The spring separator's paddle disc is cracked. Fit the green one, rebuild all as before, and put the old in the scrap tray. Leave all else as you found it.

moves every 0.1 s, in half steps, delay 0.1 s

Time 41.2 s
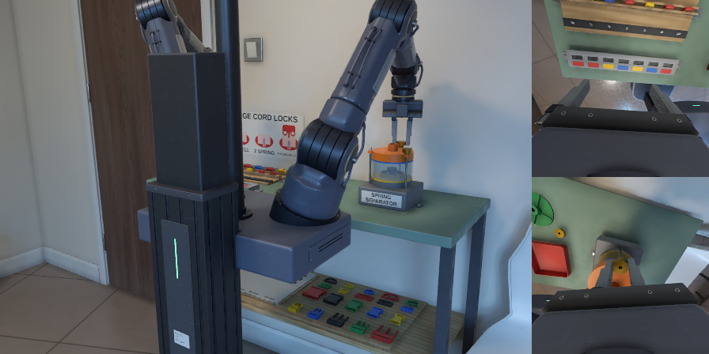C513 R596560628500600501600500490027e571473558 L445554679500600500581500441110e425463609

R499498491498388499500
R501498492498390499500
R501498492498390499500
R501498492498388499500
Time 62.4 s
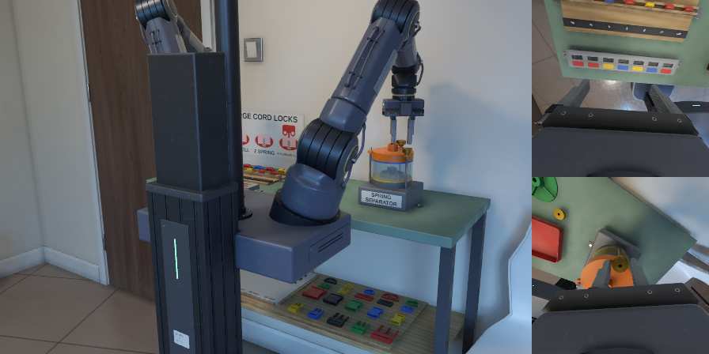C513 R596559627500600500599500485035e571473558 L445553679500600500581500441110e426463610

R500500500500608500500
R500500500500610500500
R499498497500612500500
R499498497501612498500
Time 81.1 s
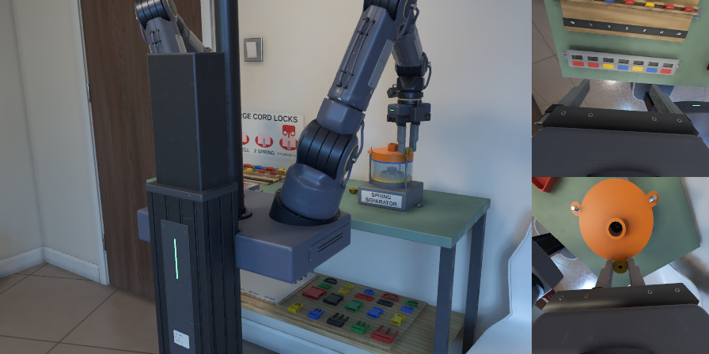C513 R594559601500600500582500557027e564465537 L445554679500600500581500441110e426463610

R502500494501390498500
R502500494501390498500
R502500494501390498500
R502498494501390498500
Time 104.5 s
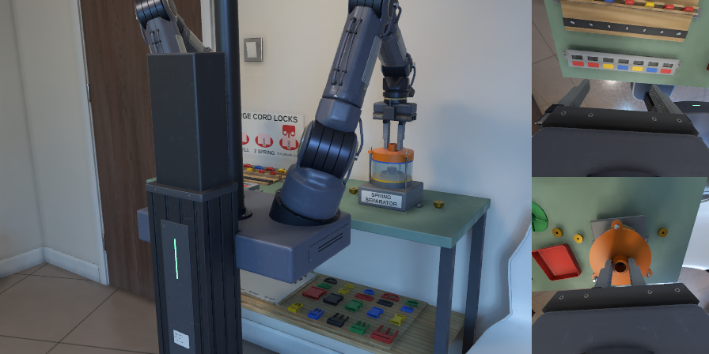C513 R587560614500600500581500441028e557465552 L445553679500600500581500441110e426463610

hold
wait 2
R501472498
R501444498
R499432497
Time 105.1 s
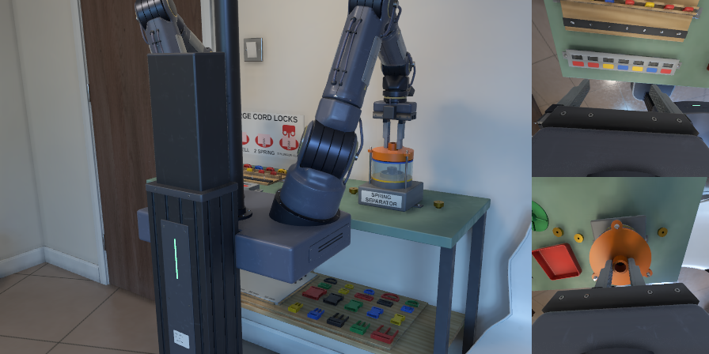C513 R587556614500600500581500442027e556464549 L445554679500600500581500441110e426463610

R507434498
R546458498
R589484498
R604512498
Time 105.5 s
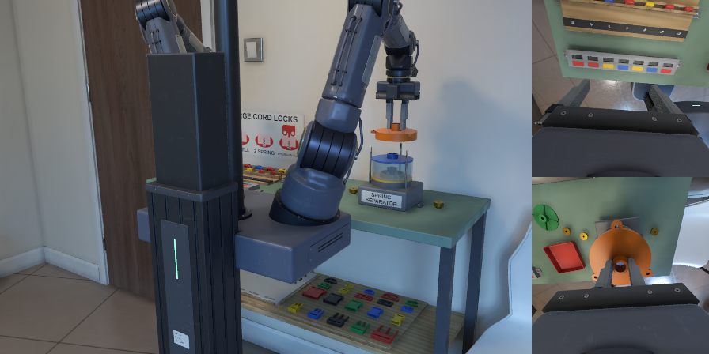C513 R591545614500600500581500442027e557464548 L445553679500600500581500441110e426463610

R595530498
R589544498
R584554498
R578564498
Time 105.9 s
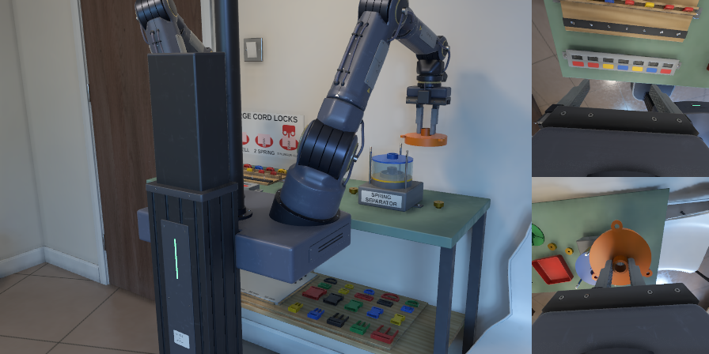C513 R613551614499600500581500442027e565469557 L445553679500600500581500441110e426463610

R569572499
R558582499
R546586498
R527586498
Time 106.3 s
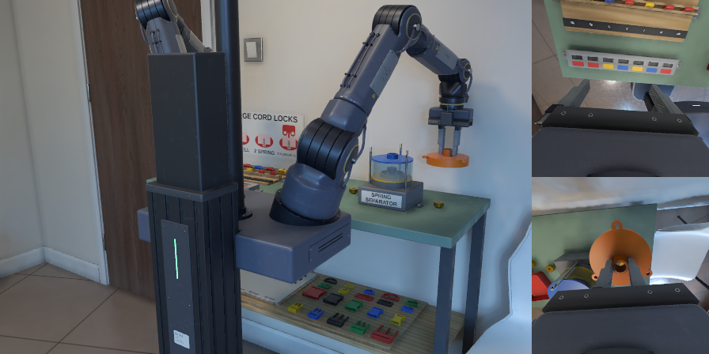C513 R628567614499600500581500442027e575479565 L445553679500600500581500441110e426463610

R509582499
R498572499
R497560497
R499544497
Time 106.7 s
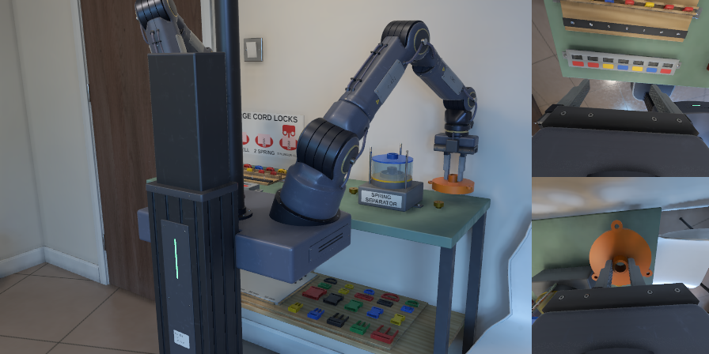C513 R632587614500600500581500442027e582487571 L445553679500600500581500441110e425463610

R499530497
R498514499
hold
hold
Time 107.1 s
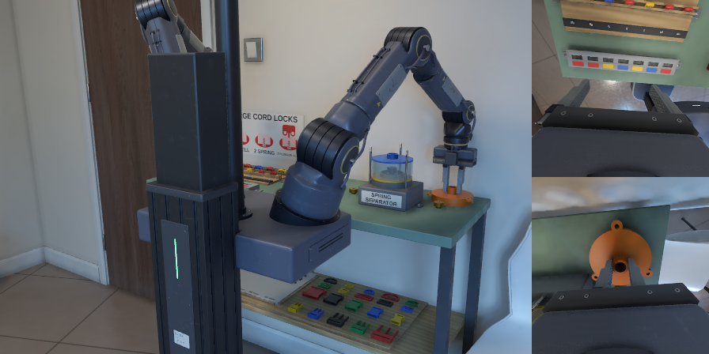C513 R632593614500600500581500442027e583489572 L445553679500600500581500441110e425463610

hold
R501498498500500500517
hold
hold
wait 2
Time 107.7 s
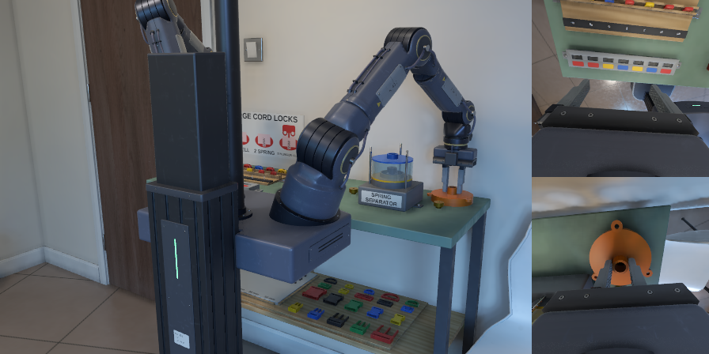C513 R632593614500600500581500442037e583489573 L445553679500600500581500441110e426463610

hold
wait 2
R499472497
R496442499500500500503
R486416499e468462483
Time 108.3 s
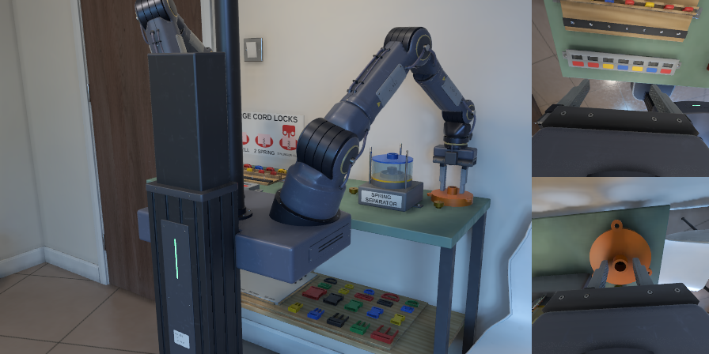C513 R632591614500600500581500442044e582488572 L446553679500600500581500441110e426463610

R473406498
R456410498
R439416498
R423430498
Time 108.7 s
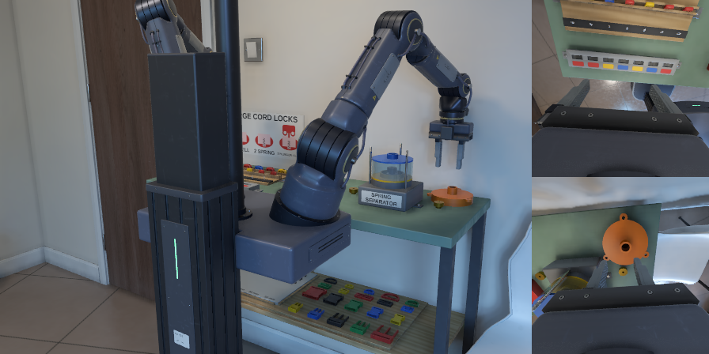C513 R626572614500600500581500442047e574479566 L445553679500600500581500441110e425463609

R415440499
R406450498
R400462498
R391482498
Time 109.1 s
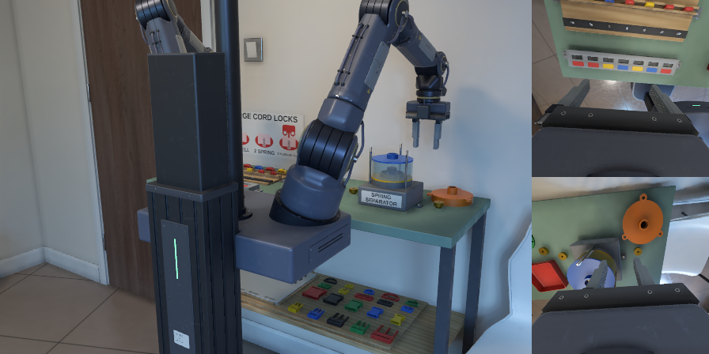C513 R608559614500600500581500442047e563469557 L445553679500600500581500441110e426463610

R389500498
R428526498
R475544497
R501544498
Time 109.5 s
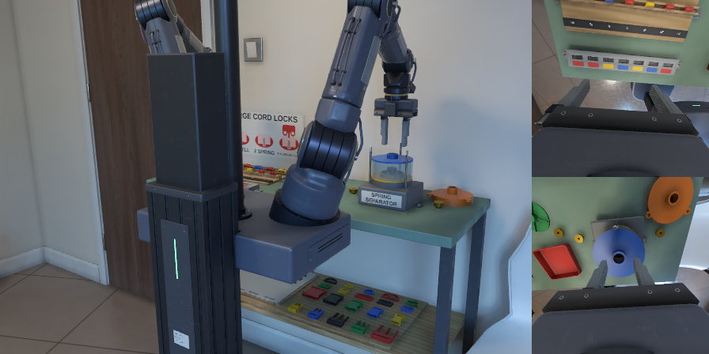C513 R587559614500600500581500442047e556464551 L445553679500600500581500441110e426463610

R503532499500500500473
R499514497
hold
R501498498
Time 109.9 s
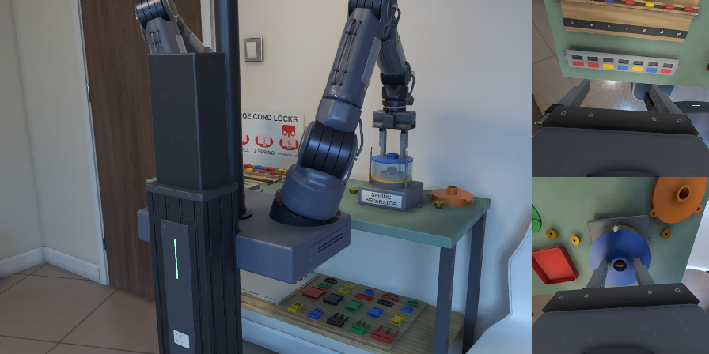C513 R587566614500600500581500441047e557466555 L445553679500600500581500441110e426463610

hold
hold
hold
hold
R499472497
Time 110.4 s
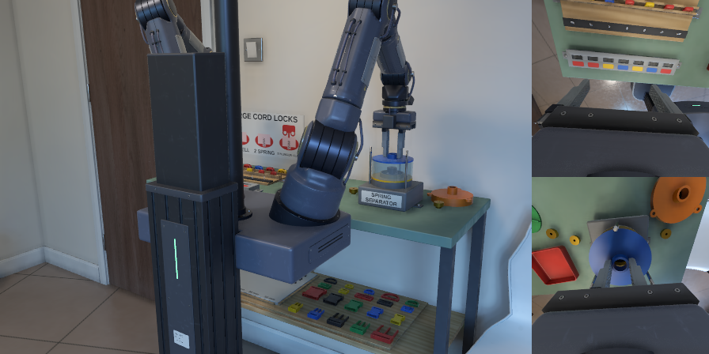C513 R587566614500600500581500442031e557466555 L445553679500600500581500441110e426463610

R499444497
R499430497
R498430506
R489454541
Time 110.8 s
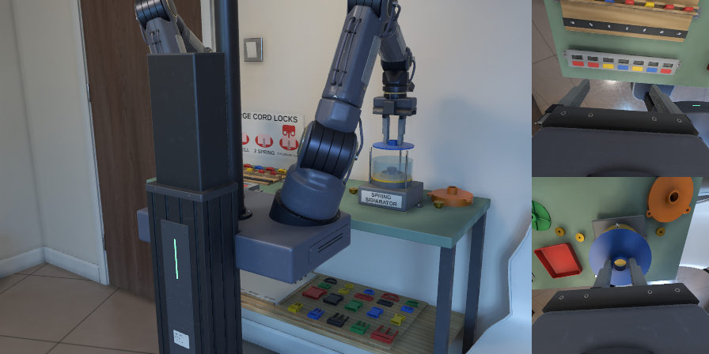C513 R587554614500600500581500442031e556464550 L445553679500600500581500441110e426463610

R478484579
R475512598 L500500500
R475530593
R477544588
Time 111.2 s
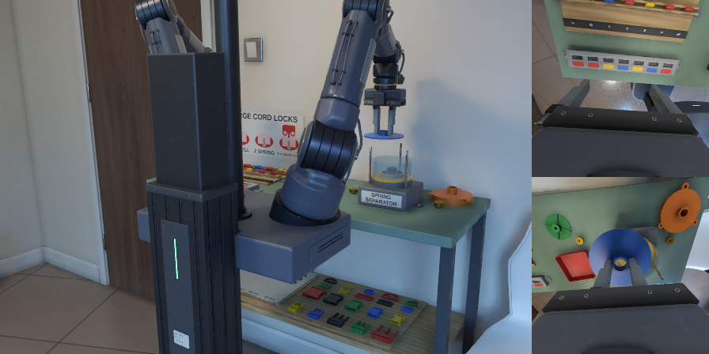C513 R583553632500600499581499442031e555467561 L445554679500600500581500441110e426464610

R479554582
R480566574e493544579
R484574564e493548574
R487584551
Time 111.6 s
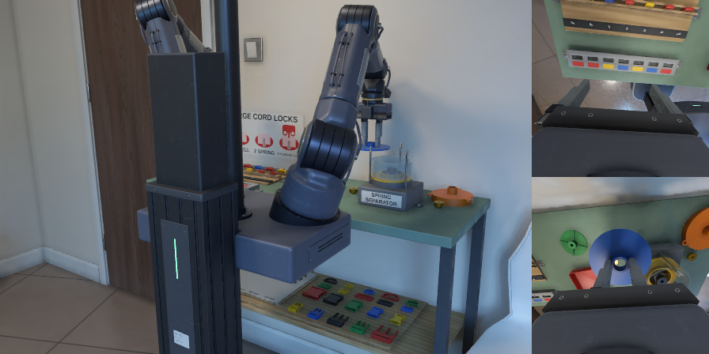C513 R578566649500600499581499442031e554476579 L445554679500600500581500441110e426463610

R491590533
R496584516
R501576503
R501568496
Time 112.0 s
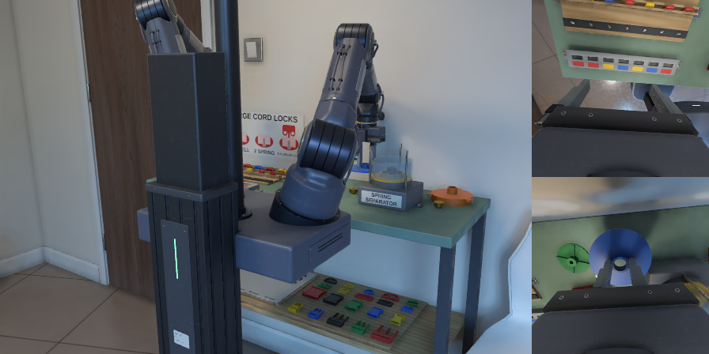C513 R576585656500600500581500442031e554486591 L445554679500600500581500441110e426463610

R499560497
R499548497
R501532498
R501514498
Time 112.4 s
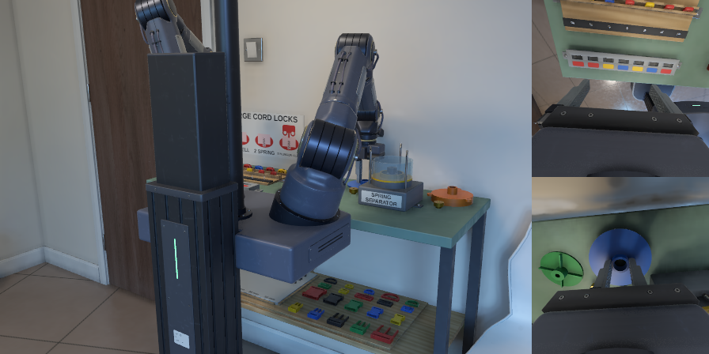C513 R576597656500600500581500442031e555492596 L445554679500600500581500441110e425463610

hold
hold
R501500496500500500516
hold
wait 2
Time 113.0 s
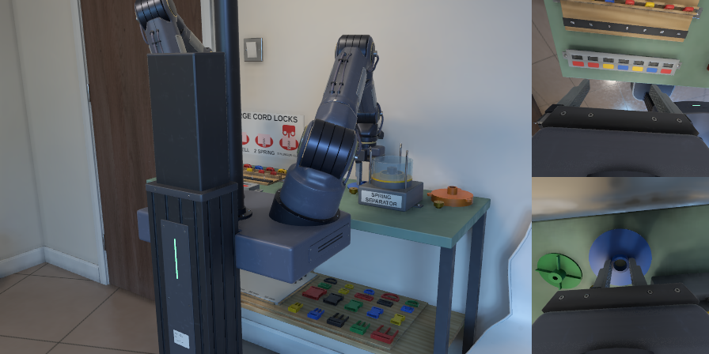C513 R577598656500600500581500442035e556493596 L445554679500600500581500441110e426463610

hold
hold
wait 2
R499472497
R499442497500500500481
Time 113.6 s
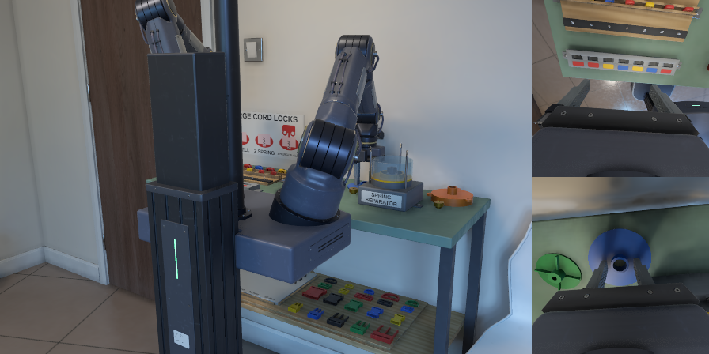C513 R577598656500600500581500442047e556493596 L445554679500600500581500441110e426463610

R502416494
R505406487
R509404476
R514404465
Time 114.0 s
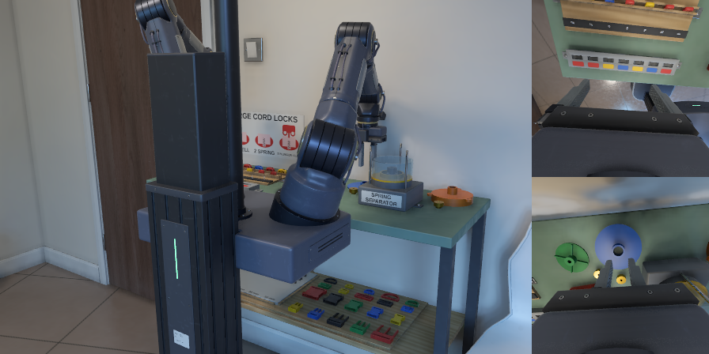C513 R577579654500600500581500442028e554485590 L445554679500600500581500441110e425463610

R521414452
R527422442
R532434429
R534448419
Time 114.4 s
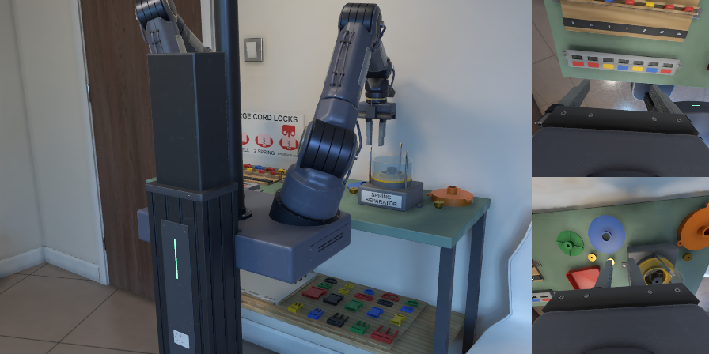C513 R582561643501600500581500442028e555475577 L445554679500600500581500441110e426463610

R536466413
R540478408
R540496408
R541510406
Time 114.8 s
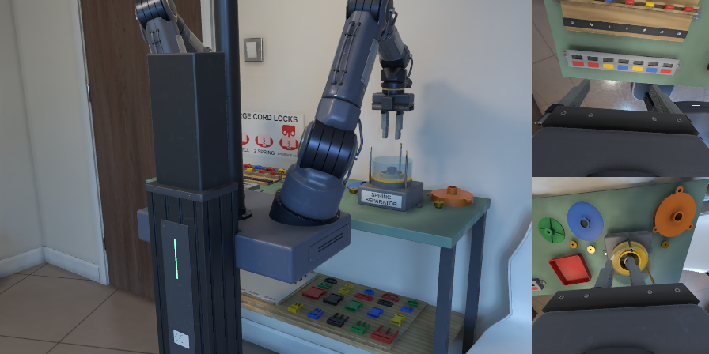C513 R590555625500600500581500441028e557468561 L445554679500600500581500441110e426463610

R539530410
R535546421
R521556452
R507558481500500500500
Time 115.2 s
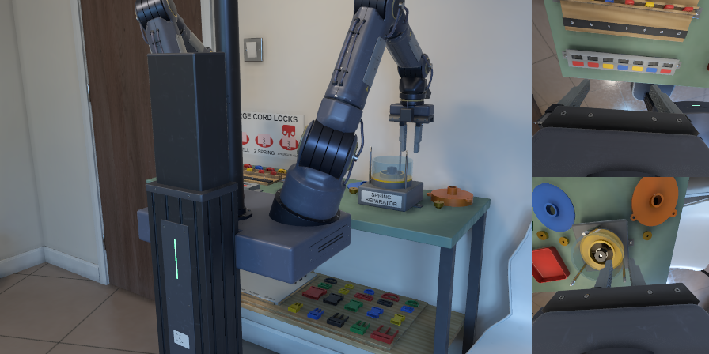C513 R598562607500600500581500442028e560465550 L445553679500600500581500441110e426463610

R499548497e504508527
R498532499
R498514499
hold
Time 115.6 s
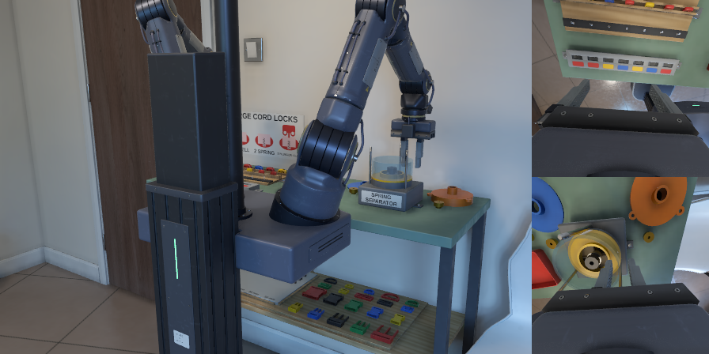C513 R599572606500600500581500442028e562467554 L445554679500600500581500441110e426463610

hold
R501498498500500500472
hold
hold
hold
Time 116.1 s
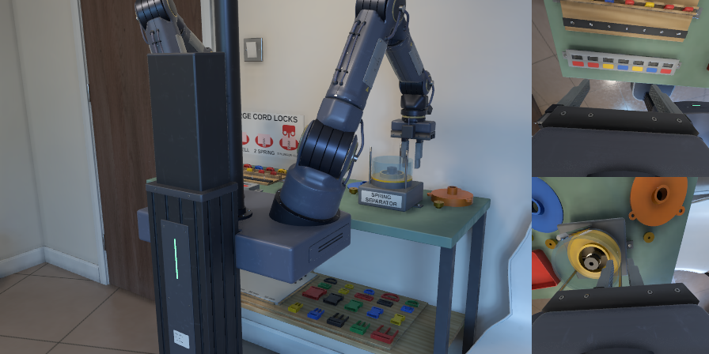C513 R599572606500600500581500442017e562467554 L445554679500600500581500441110e426463610

hold
hold
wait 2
R499470497
R499440497
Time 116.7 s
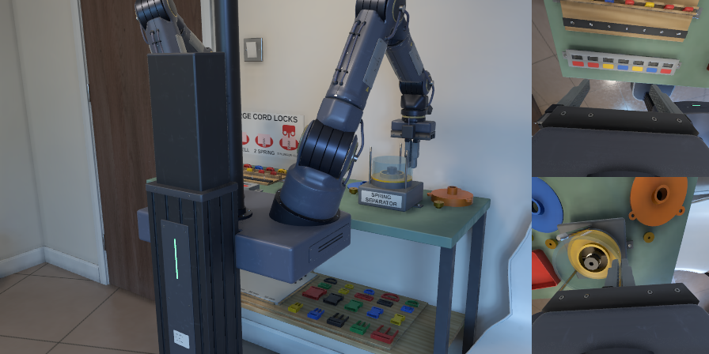C513 R599571606500600500581500442005e562467554 L445554679500600500581500441110e426463610

R499422497
R501416498
R501412498
R500416494
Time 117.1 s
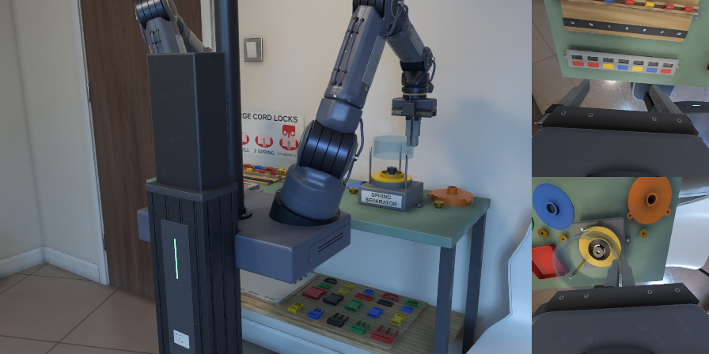C513 R599554606500600500581500442005e559464547 L445554679500600500581500441110e426463610

R511424466
R524438434
R531468409
R535498400
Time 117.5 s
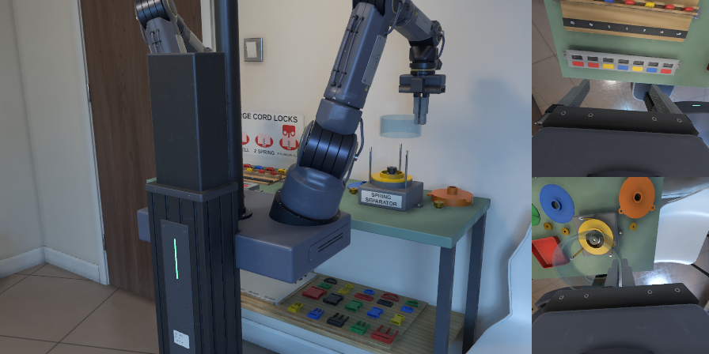C513 R602539597500600500581500442005e557463537 L445554679500600500581500441110e426463610

R533528403
R529550415
R525570426
R520582437
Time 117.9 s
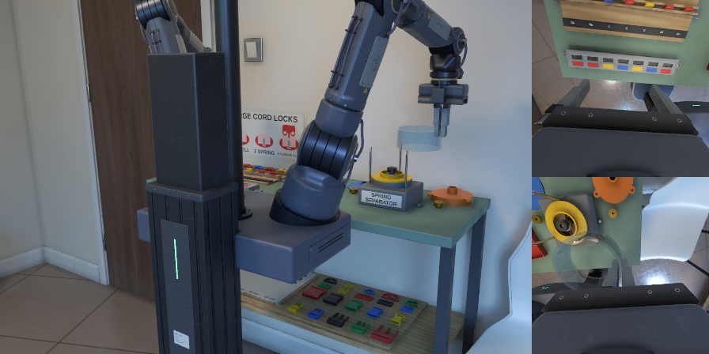C513 R609547577500600500581500442005e556463525 L445554679500600500581500441110e426463610

R515592450
R513596462
R508600473
R505600481
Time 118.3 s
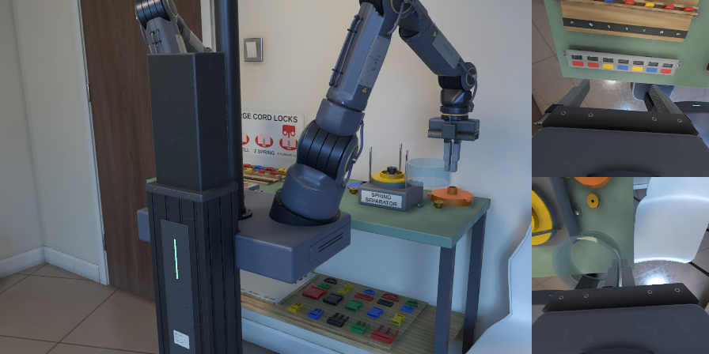C513 R613569567500600500581500442005e560464529 L445553679500600500581500441110e426463610

R502592488
R500582494
R499556497e530520539
R499536497e520514527
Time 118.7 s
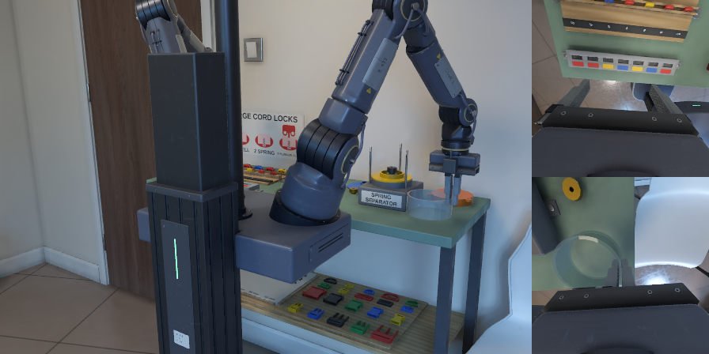C513 R613588565500600499581500442005e569468541 L446554679500600500581500441110e426463610

R498514499e508506512
R498502499
hold
hold
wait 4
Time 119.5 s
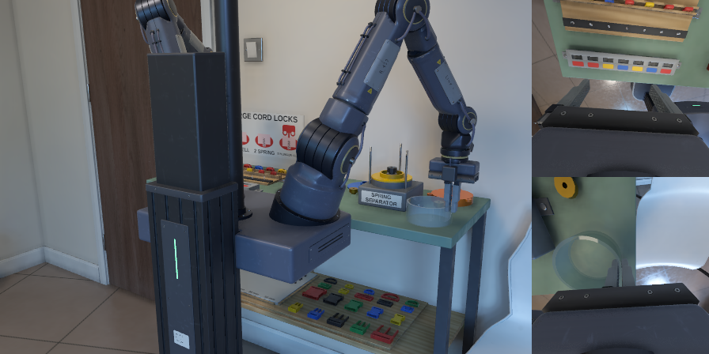C513 R613591565500600500581500442005e571470545 L445554679500600500581500441110e426463610

R501500498500500500523
hold
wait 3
R498498499
hold
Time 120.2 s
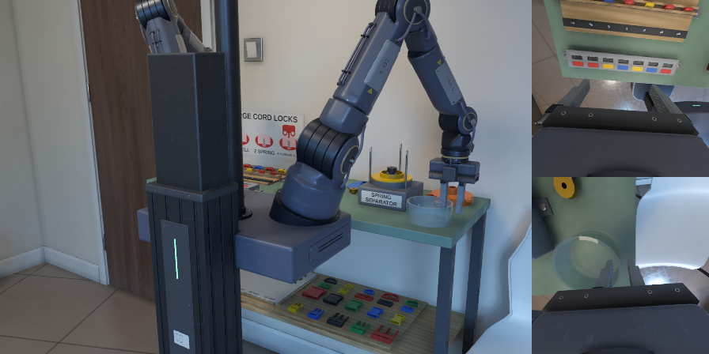C513 R613592565500600500581500442028e572470545 L446554679500600500581500441110e426463610

hold
hold
hold
R499472497
R497444501502500501540
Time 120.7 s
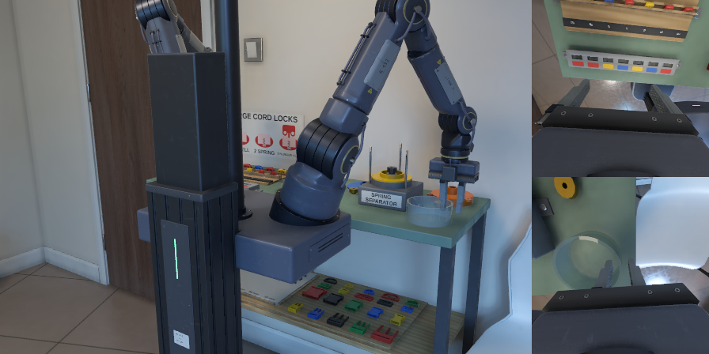C513 R613591565500600499581500442028e571470545 L446554679500600500581500441110e426463610

R491422512502500501540
R485412527500500500540
R476412544500500500540
R467420556500500500540
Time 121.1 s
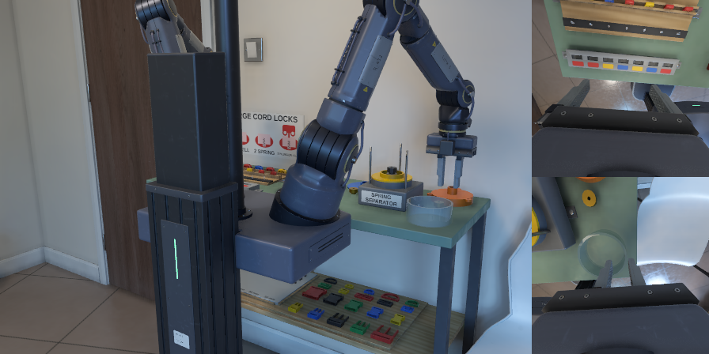C513 R611573569500600500581500442032e563465536 L445553679500600500581500441110e426463610

R464430565500500500540
R460438570
R457444578
R455454581
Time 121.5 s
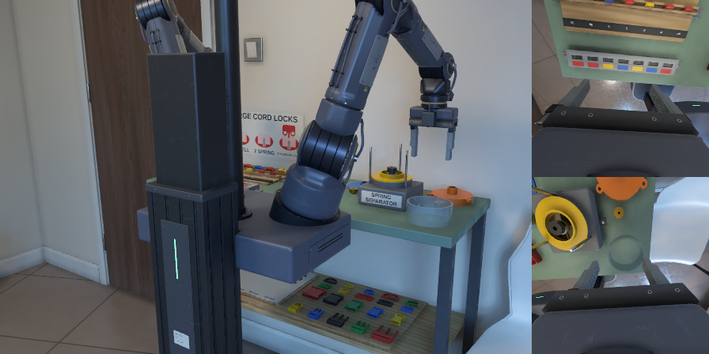C513 R603559584500600500581500442080e558463532 L446554679500600500581500441110e426463610

R454468585
R453484587
R455512581
R458540576
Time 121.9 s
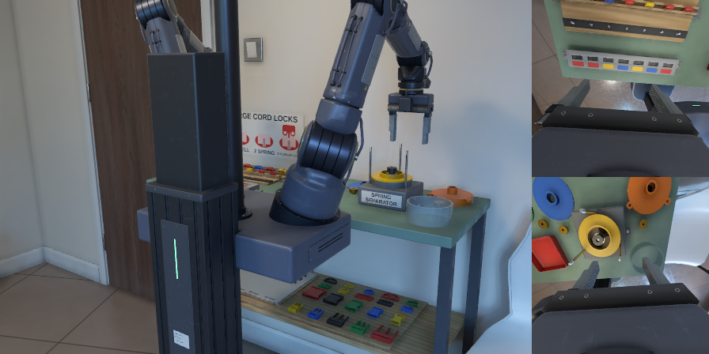C513 R593553603500600500581500442080e557463540 L445554679500600500581500441110e426463610

R471568553
R481588533
R491584512
R497570501e507516543
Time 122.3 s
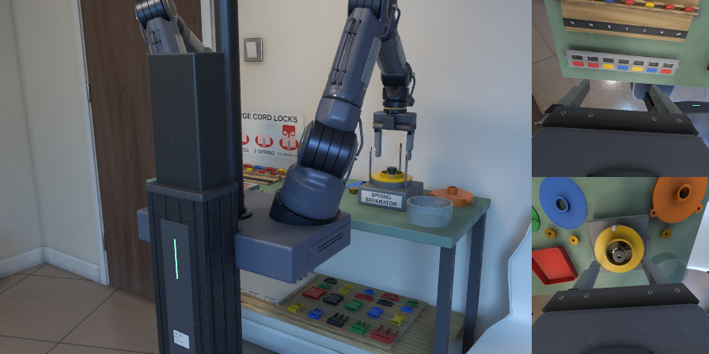C513 R587569614500600500581500442080e557466555 L445554679500600500581500441110e426463610

R501550498
R501532498
R499514497
hold
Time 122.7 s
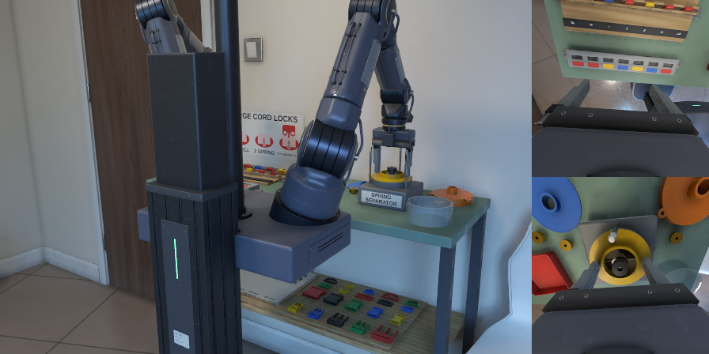C513 R587579614500600500581500442080e559468562 L445554679500600500581500441110e426463610

hold
R501498496500500500477
hold
hold
hold
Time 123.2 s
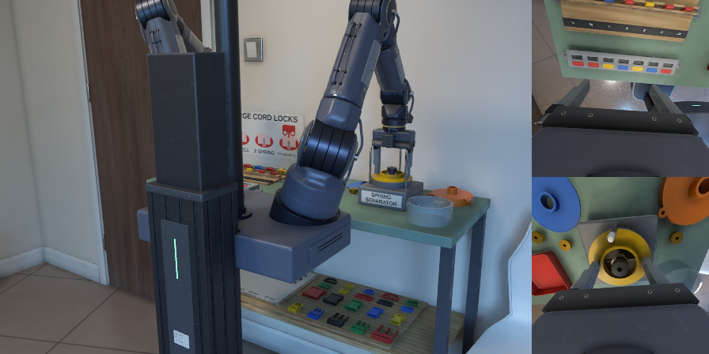C513 R587579614500600500581500442074e559469562 L445554679500600500581500441110e426463610

hold
hold
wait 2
R498470499
R498440499
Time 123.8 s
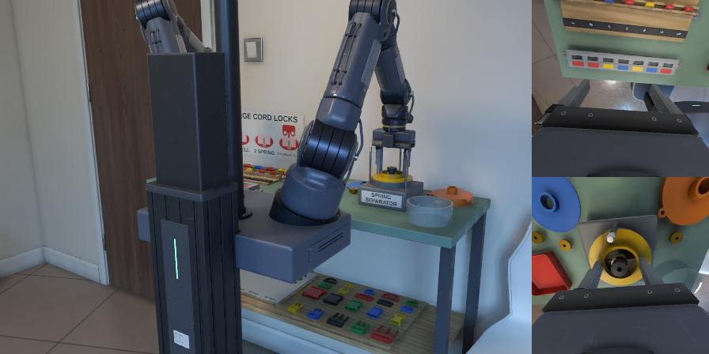C513 R587579614500600500581500442067e559469562 L445554679500600500581500441110e426463610

R499422497
R501416498
R501414498
R503414493
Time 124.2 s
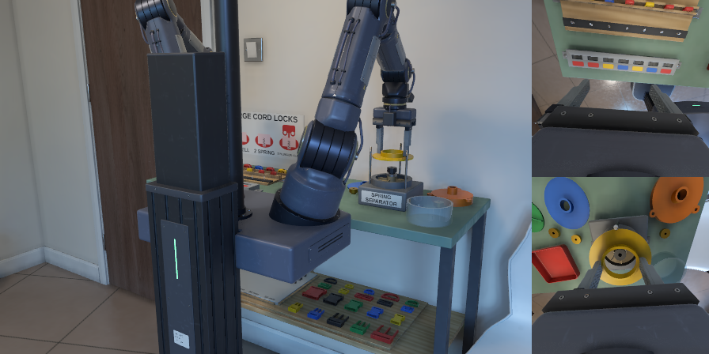C513 R587562614500600501581500442067e556465554 L445554679500600500581500441110e426463610

R510426468
R522442438
R529470415
R534498402
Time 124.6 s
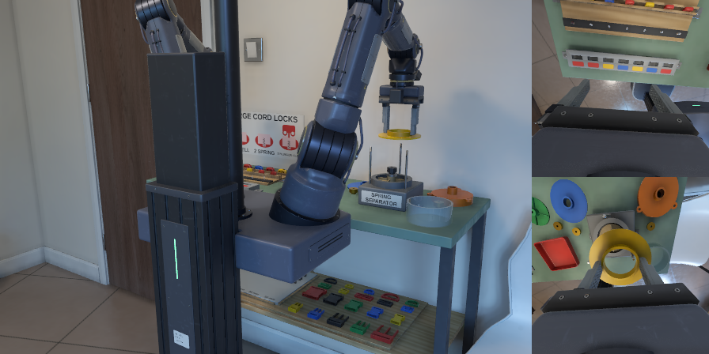C513 R591547605500600501581500442067e555462542 L445554679500600500581500441110e426463610

R533524403
R533542405
R529560419
R525576430
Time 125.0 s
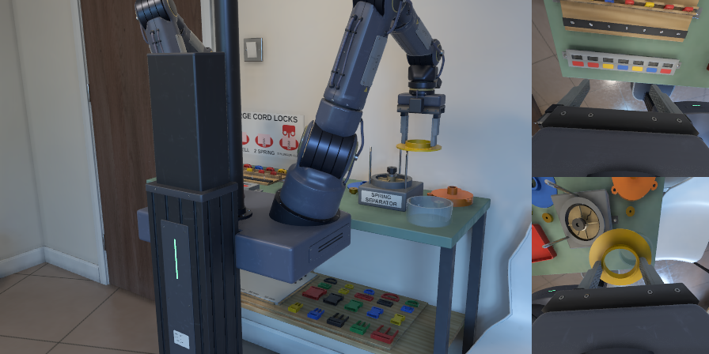C513 R598554584500600501581501442067e556462528 L445554679500600500581500441110e426463610

R518588447
R514596458
R508590475
R503580486
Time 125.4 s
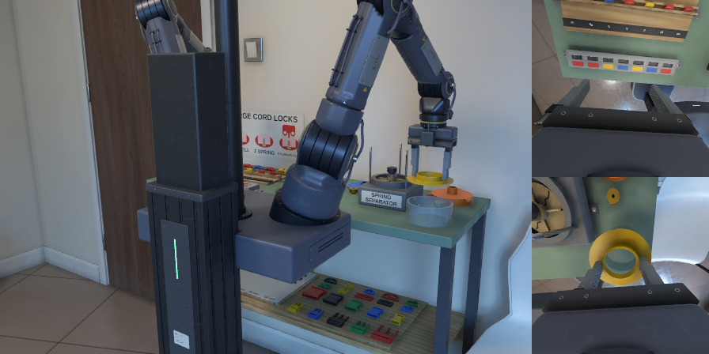C513 R602574574500600500581500442067e559463532 L445553679500600500581500441110e426463610

R500560494
R499536497
R498514499
hold
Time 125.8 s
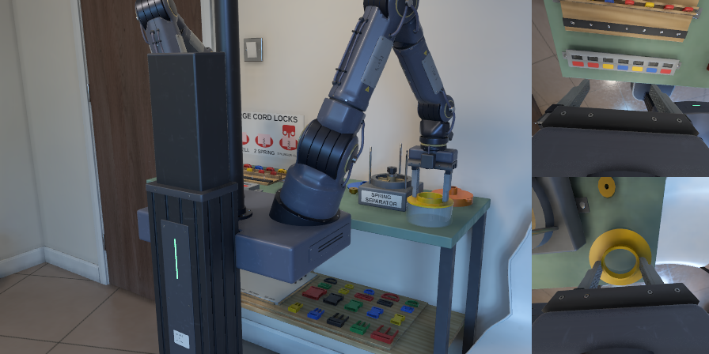C513 R602585573500600500581500442067e564466541 L445554679500600500581500441110e426463610

hold
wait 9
R499498497500500500513
hold
hold
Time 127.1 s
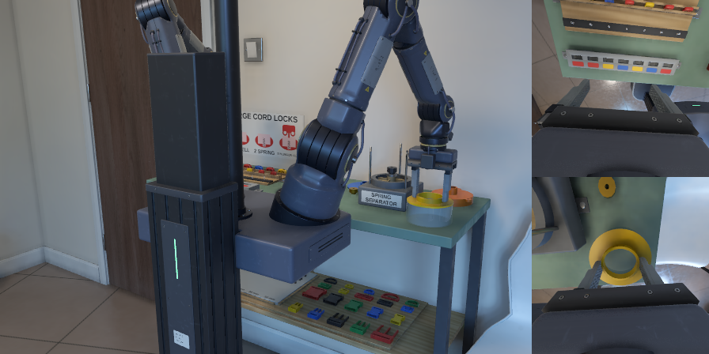C513 R602585573500600500581500442068e564466541 L446554679500600500581500441110e426463610

hold
hold
hold
R500472500
R500442500500506500462
